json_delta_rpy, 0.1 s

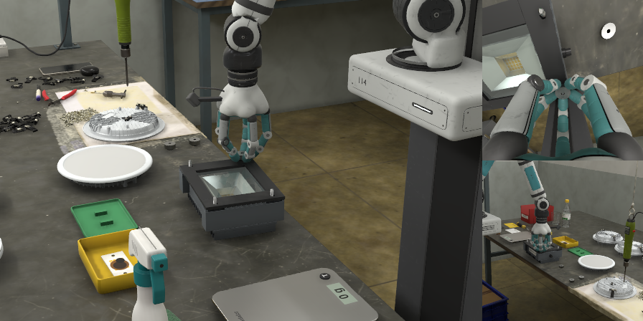R 379 -156 88, 0 0 -100, -97 -25 0, 20, tips 0 -18 146, 18 -6 146, 11 14 146, -10 15 146, -17 -5 146. Camera 1080 1187 716, -42 -82 -39, -89 46 0

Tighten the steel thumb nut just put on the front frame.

{"arm": {"position": {"x": 0.3, "y": 0.4, "z": -0.4}, "rotation": {"roll": 0.0, "pitch": 0.0, "yaw": -2.1}, "grip": 0.03, "index": {"index_x": 0.0, "index_y": 0.9, "index_z": 0.5}, "ring": {"ring_x": -1.5, "ring_y": -0.8, "ring_z": -0.2}}}
